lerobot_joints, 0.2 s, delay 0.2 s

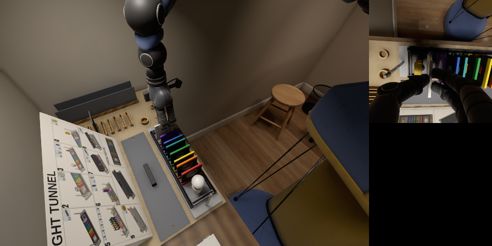R joints 104 59 -119 127 -69 -1 43, 571 -325 155, -3 8 -100, -37 93 8, 0, tips 0 -12 176, 15 10 178, -15 11 178. Torso joints 835. Base. Camera 549 94 663, -9 -62 -78, -99 13 1
{"j1.pos": 103.8, "j2.pos": 59.5, "j3.pos": -118.7, "j4.pos": 126.5, "j5.pos": -69.0, "j6.pos": -1.3, "j7.pos": 42.8, "grip.pos": 0, "thumb_x.pos": 0.0, "thumb_y.pos": -12.2, "thumb_z.pos": 176.3, "index_x.pos": 15.2, "index_y.pos": 10.3, "index_z.pos": 178.0, "middle_x.pos": -15.2, "middle_y.pos": 10.7, "middle_z.pos": 177.7, "t1.pos": 834.7, "forward.pos": 0.0, "left.pos": 0.0, "turn_left.pos": 0.0}

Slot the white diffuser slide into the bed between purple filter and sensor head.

{"j1.pos": 103.3, "j2.pos": 60.0, "j3.pos": -118.6, "j4.pos": 127.0, "j5.pos": -68.5, "j6.pos": -1.3, "j7.pos": 43.1, "grip.pos": 0, "thumb_x.pos": 0.0, "thumb_y.pos": 6.6, "thumb_z.pos": 167.2, "index_x.pos": 15.2, "index_y.pos": -3.6, "index_z.pos": 171.7, "middle_x.pos": -15.2, "middle_y.pos": -3.3, "middle_z.pos": 171.8, "t1.pos": 834.7, "forward.pos": 0.1, "left.pos": 0.0, "turn_left.pos": 0.0}
